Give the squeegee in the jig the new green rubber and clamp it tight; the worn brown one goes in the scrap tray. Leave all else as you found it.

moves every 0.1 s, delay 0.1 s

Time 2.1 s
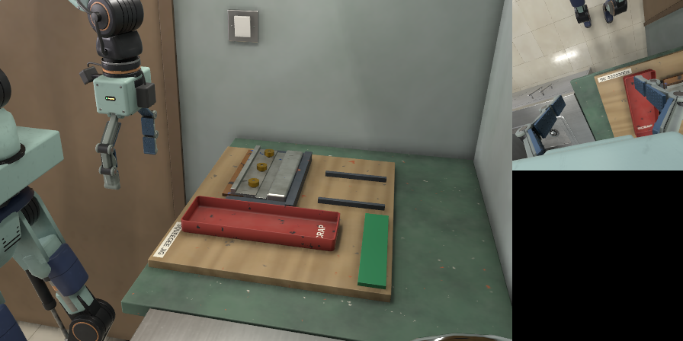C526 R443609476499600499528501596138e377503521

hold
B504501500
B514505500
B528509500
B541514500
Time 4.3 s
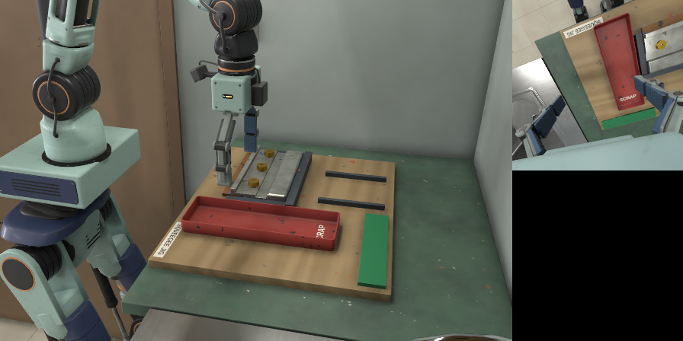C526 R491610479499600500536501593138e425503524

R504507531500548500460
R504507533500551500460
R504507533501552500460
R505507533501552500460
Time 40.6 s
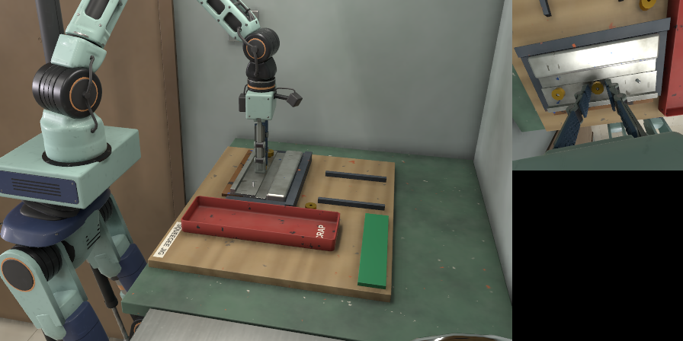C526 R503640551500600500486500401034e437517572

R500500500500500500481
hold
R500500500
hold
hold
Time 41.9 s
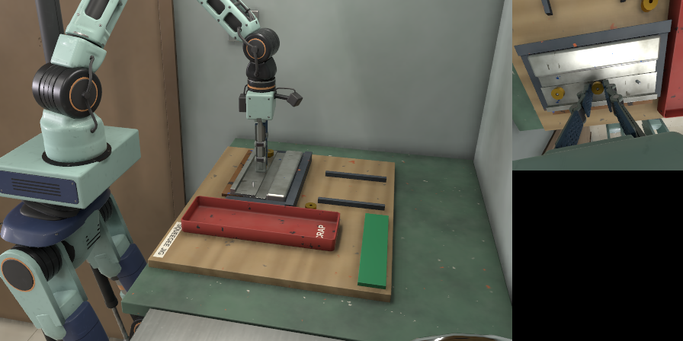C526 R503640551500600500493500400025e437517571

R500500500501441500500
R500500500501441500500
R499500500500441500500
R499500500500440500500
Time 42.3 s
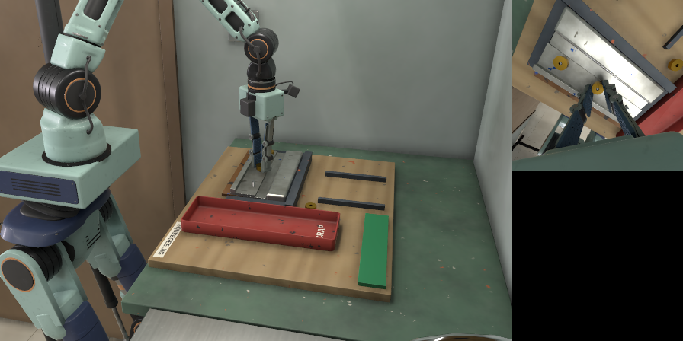C526 R504640551500600500570500429023e438513563

R499500500500440500500
R499500500500440500500
R499500500500440500500
R499500500500440500500
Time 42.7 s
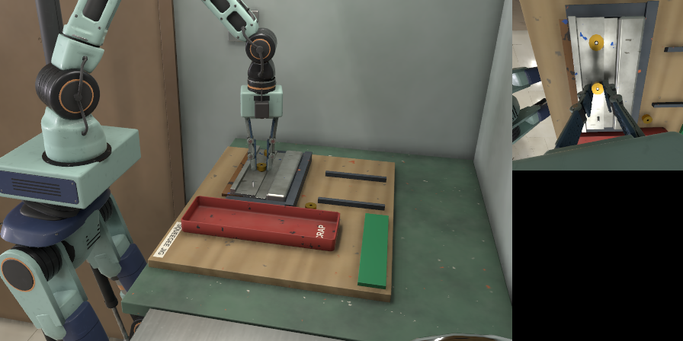C526 R504640551500600500599500511023e439511555

R499500500500441500500
R499500500500442500500
R499500500500441500500
R499500500500441500500e501499490
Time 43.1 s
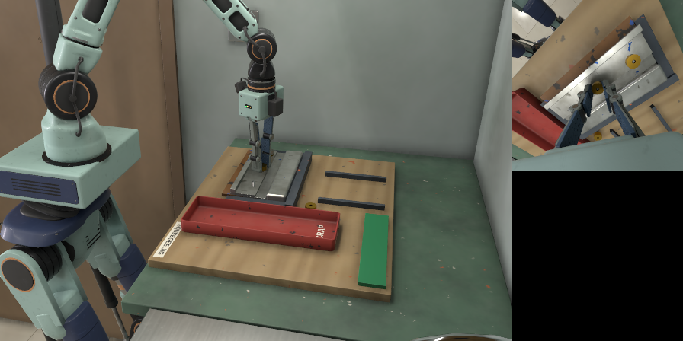C526 R504640550500600500553500585023e440510548

R499500499500440500500
R499500499500441500500
R499500499500440500500
R499500499500440500500
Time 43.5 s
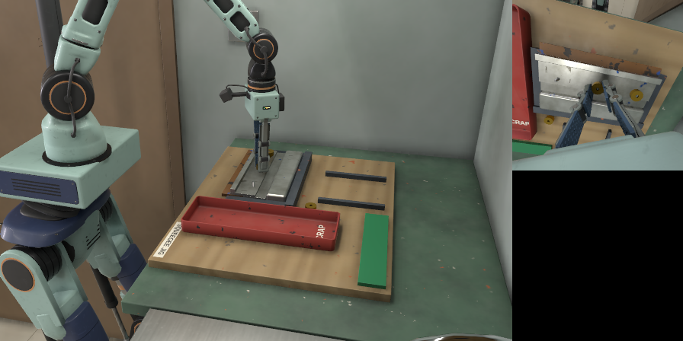C526 R504640550500600500467500594023e441510543

R499500499500441500500
R499500499500441500500
R499500499500440500500
R499500499500441500500
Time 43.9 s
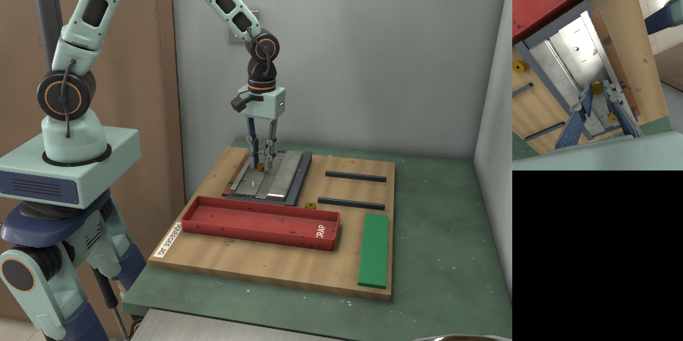C526 R504640550500600500405500533023e442510537

R499500499500441499500e501500490
R499500499500440499500
R500500499500441500500
R500500499500441500500
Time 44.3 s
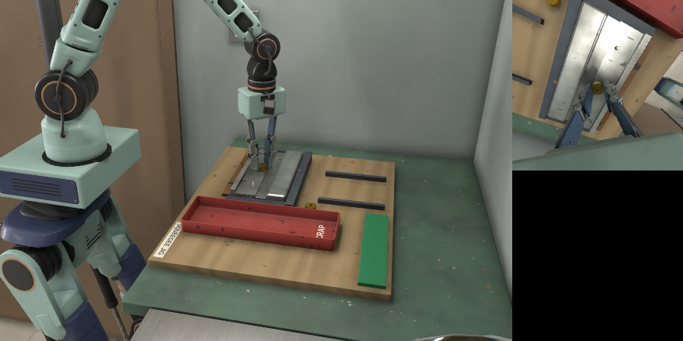C526 R504640550500600500416500446023e443510532

R500500499500441500500
R500500500501441500500
R499500500501440500500
R499499500501454500500
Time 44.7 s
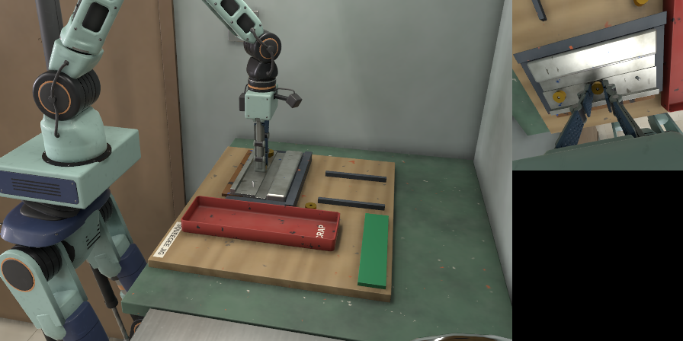C526 R504640550500600500490500401023e444511526

R499499500501477500500e501502489
hold
hold
R499499500500501500511
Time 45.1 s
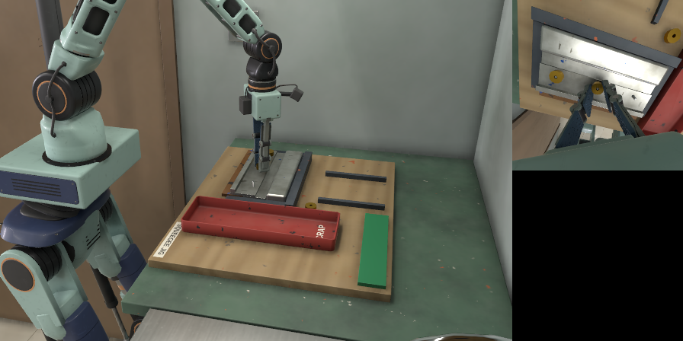C526 R504640550500600500531500405023e445512522

hold
R500500500
hold
R501500500500504500500
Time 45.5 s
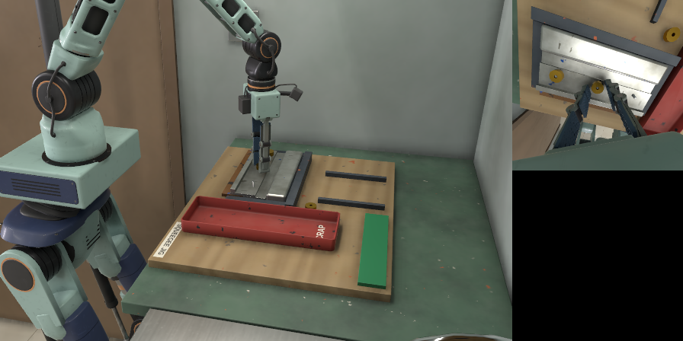C526 R504640550500600500531500405034e445512522

R500500500500525500500
R500500500500547500500
R500500500500557500500
R500500500500559500500
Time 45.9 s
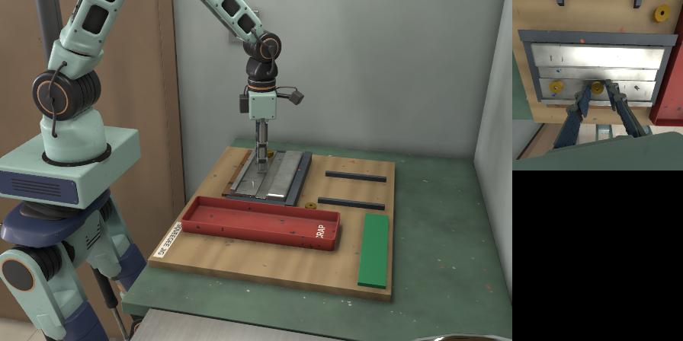C526 R504640550500600500494500400034e444511524

R500500500500559500500
R500500500500559501500
R500500500500560501500
R500500500500559500500
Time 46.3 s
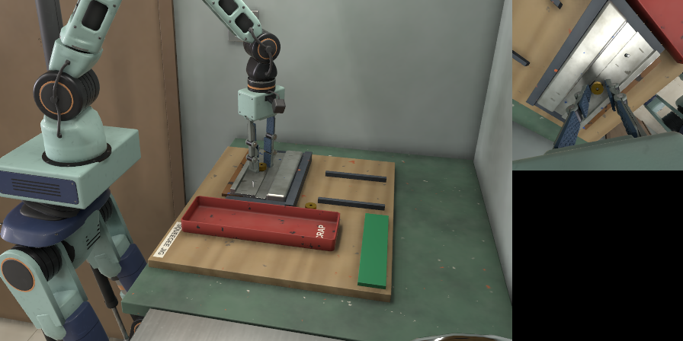C526 R504640550500600500419500442034e443510530

R500500500500559500500
R500500500500559501500
R500500500500560501500
R500500500500559500500
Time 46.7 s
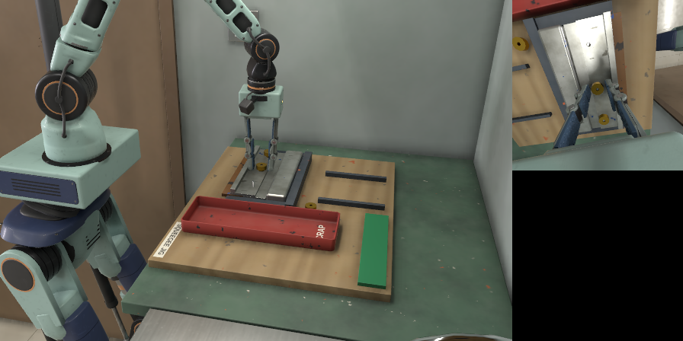C526 R504640550500600500404500527034e442510535

R500500500500558500500
R500500500500559501500
R500500500500560501500
R500500500500559500500
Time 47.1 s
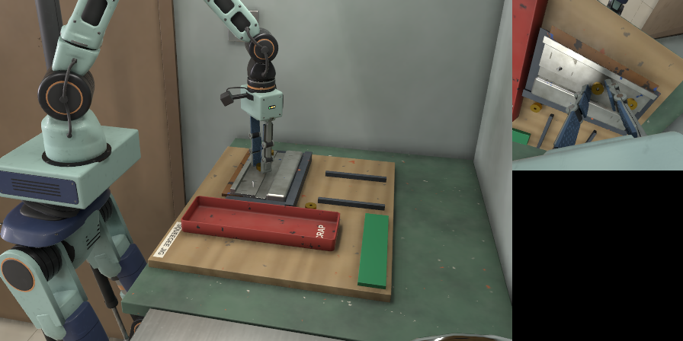C526 R504640550500600500461500592034e441509541

R500500500500560500500
R500500500500559501500e498501516
R500500500500559501500
R500500501500559500500
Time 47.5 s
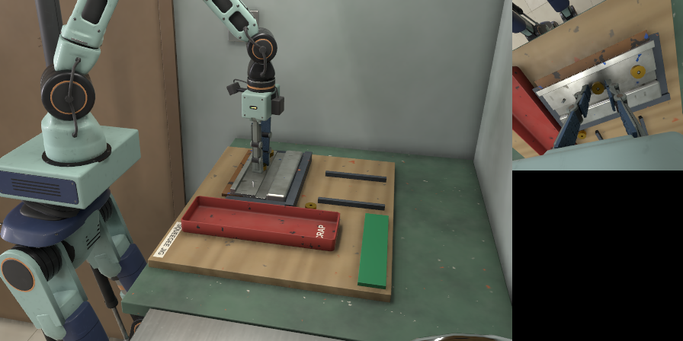C526 R504640550500600500548500588034e440510546

R499500500500560500500
R500500500500559501500
R500500500500559501500
R500501500500560500500
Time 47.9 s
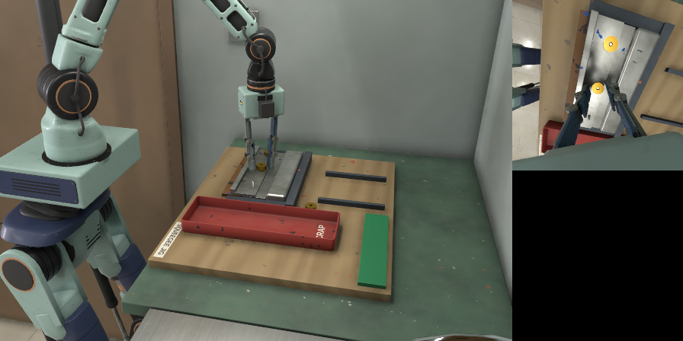C526 R503640550500600500598500517034e439510552

R500500500500559500500
R500500500500558500500
R500500500500559500500
R499500500500556501500
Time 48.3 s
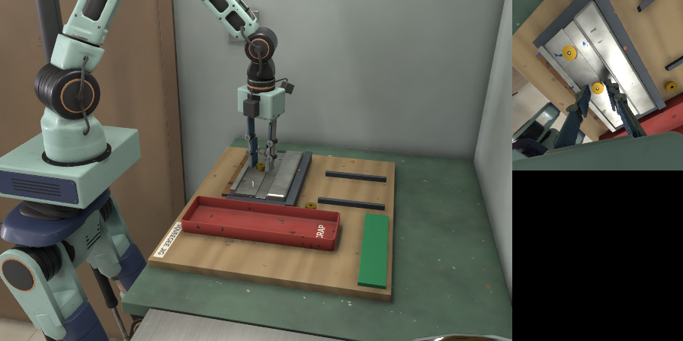C526 R503640550500600500575500434034e438512559

R500500500500534500500
R501500500500512500500
hold
hold
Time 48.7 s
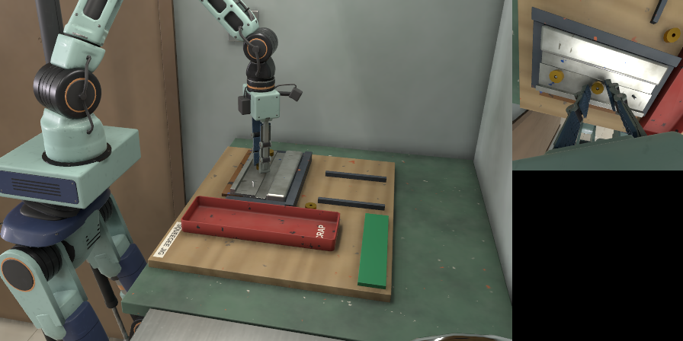C526 R503640550500600500531500405034e437513563

R500500500500500500481
hold
hold
hold
